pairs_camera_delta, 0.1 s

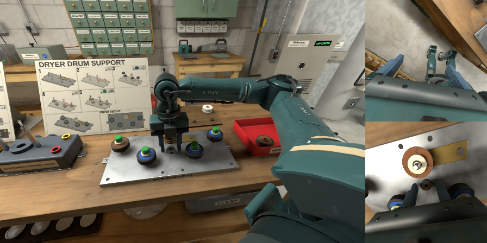R -40 86 485, 0 83 56, 99 -9 13, 44. L -385 81 25, 0 83 56, 80 -33 50, 110. Base. Head -37 34. Camera 383, 0 -83 -56

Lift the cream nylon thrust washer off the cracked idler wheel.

R: position x=+0 y=-23 z=-14 | L: position x=+0 y=+0 z=+0 | base forward=+0 left=+0 turn_left=+0.0 | head pan=+0.1 tilt=+0.0
